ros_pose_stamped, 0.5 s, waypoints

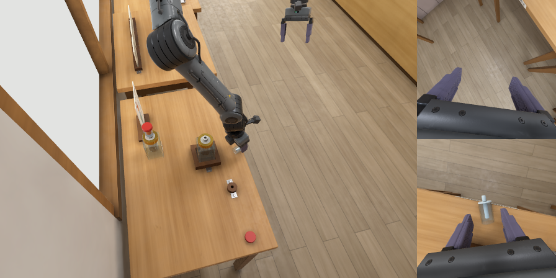R 396 -385 62, 14 22 -97, 85 -52 0, 55. L 467 69 297, 24 -39 -89, -96 6 -28, 94. Base. Camera 485 -956 944, -21 51 -83, 92 39 1
right_pose: {position: {x: 0.3963, y: -0.3852, z: 0.0624}, orientation: {x: -0.865, y: -0.483, z: -0.116, w: 0.063}}
right_gripper: {position: 0.0547}
left_pose: {position: {x: 0.4675, y: 0.0690, z: 0.2965}, orientation: {x: 0.647, y: -0.726, z: 0.229, w: 0.042}}
left_gripper: {position: 0.0940}
base: {forward: 0.0000, left: 0.0000, turn_left: 0.000}

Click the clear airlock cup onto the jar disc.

right_pose: {position: {x: 0.4012, y: -0.3734, z: 0.0178}, orientation: {x: -0.869, y: -0.476, z: -0.116, w: 0.062}}
left_pose: {position: {x: 0.4675, y: 0.0691, z: 0.2965}, orientation: {x: 0.647, y: -0.726, z: 0.228, w: 0.042}}
base: {forward: 0.0001, left: -0.0001, turn_left: 0.000}
